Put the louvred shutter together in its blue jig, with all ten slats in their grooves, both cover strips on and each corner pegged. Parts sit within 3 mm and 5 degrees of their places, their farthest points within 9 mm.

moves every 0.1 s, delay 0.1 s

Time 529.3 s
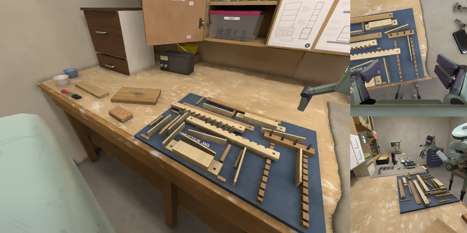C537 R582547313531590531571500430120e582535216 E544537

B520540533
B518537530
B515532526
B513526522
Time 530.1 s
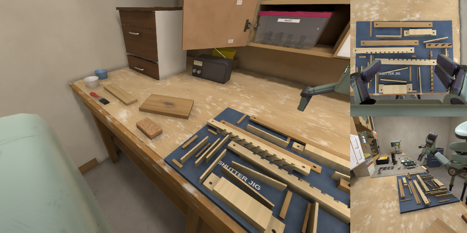C537 R582547312531590531571500430120e582535216 E544537

hold
hold
hold
hold
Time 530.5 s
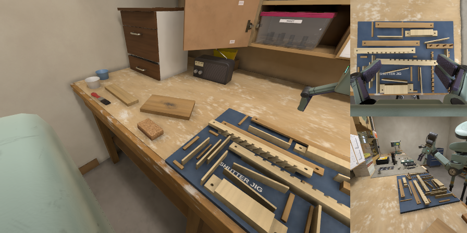C537 R582547313531590531571500430120e582535217 E544537

hold
E497500
E480503
E450509
E414515
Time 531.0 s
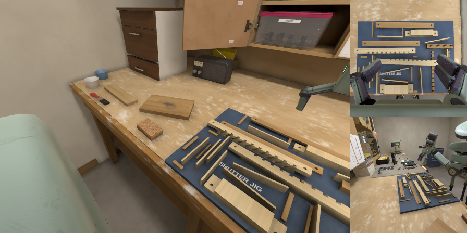C537 R581547314530590531572500431120e583535218 E544537

E386519
E372521
E378520
E399517
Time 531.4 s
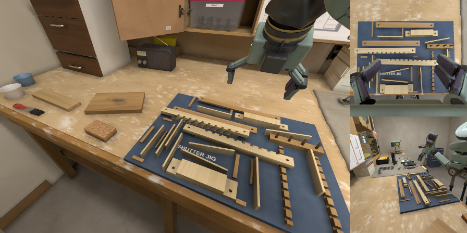C541 R542545340516590541593500464120e581533253 E521540

E435511
hold
hold
hold
